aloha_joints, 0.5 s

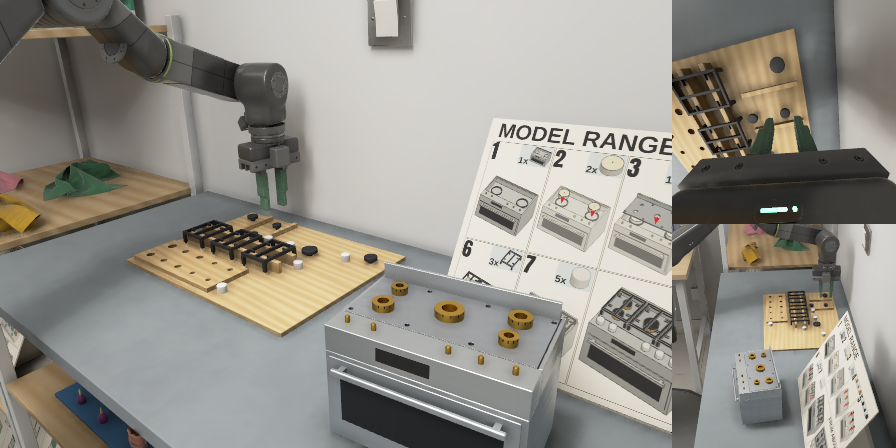R joints -2 71 37 0 72 -70, 781 -37 68, 0 0 -100, 95 -31 0, 28. Torso joints 482. Base. Camera 5 -650 393, 80 49 -36, 51 -86 -4
[-0.039, 1.234, 0.649, -0.001, 1.257, -1.219, 0.26, 0.482, 0.000, 0.000, 0.000]

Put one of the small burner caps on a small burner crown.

[-0.038, 1.247, 0.651, -0.002, 1.243, -1.221, 0.26, 0.482, 0.000, 0.000, 0.000]
